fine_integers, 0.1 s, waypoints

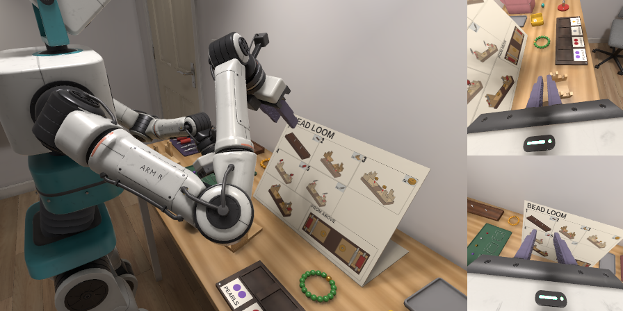R 515 -263 314, 69 14 -71, 19 -98 0, 46. L 387 -266 96, 13 -69 -71, -98 -18 0, 11. Camera 44 -791 586, 46 75 -47, 85 -53 -2
51535,-26315,31445,-28199,-2738,-11667,4555,38690,-26645,9606,19391,-16131,8006,1103

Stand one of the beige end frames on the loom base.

51527,-26281,31477,-28172,-2835,-11647,4555,37571,-26224,10432,19425,-16055,8055,4603
